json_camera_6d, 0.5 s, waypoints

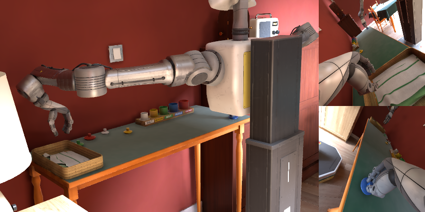R 408 42 2099, 1 95 32, -93 13 -36, 6, tips 16 37 134, 26 59 135, 7 61 135, -11 44 65. L -409 106 1587, 4 97 24, -75 19 -64, 32, tips 15 -27 134, 25 -75 135, 6 -75 135, -11 -76 132. Base. Camera 596, -4 -97 -24
{"right": {"position": [0.408, 0.042, 2.099], "rotation": [0.379, 0.294, -0.878, -0.926, 0.127, -0.357], "gripper": 0.006, "thumb": [0.016, 0.037, 0.134], "index": [0.026, 0.059, 0.135], "middle": [0.007, 0.061, 0.135], "ring": [-0.011, 0.044, 0.065]}, "left": {"position": [-0.409, 0.106, 1.587], "rotation": [0.665, 0.156, -0.730, -0.746, 0.193, -0.638], "gripper": 0.032, "thumb": [0.015, -0.027, 0.134], "index": [0.025, -0.075, 0.135], "middle": [0.006, -0.075, 0.135], "ring": [-0.011, -0.076, 0.132]}, "base": [0.000, 0.000, 0.000]}

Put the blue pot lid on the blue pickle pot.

{"right": {"position": [0.381, 0.008, 2.098], "rotation": [0.378, 0.294, -0.878, -0.926, 0.127, -0.356], "gripper": 0.000, "thumb": [0.017, 0.057, 0.128], "index": [0.024, 0.050, 0.131], "middle": [0.006, 0.052, 0.131], "ring": [-0.011, 0.045, 0.061]}, "left": {"position": [-0.409, 0.106, 1.586], "rotation": [0.665, 0.156, -0.730, -0.746, 0.193, -0.638], "gripper": 0.032, "thumb": [0.014, -0.027, 0.134], "index": [0.025, -0.074, 0.135], "middle": [0.006, -0.074, 0.135], "ring": [-0.011, -0.075, 0.132]}, "base": [0.000, 0.000, 0.000]}
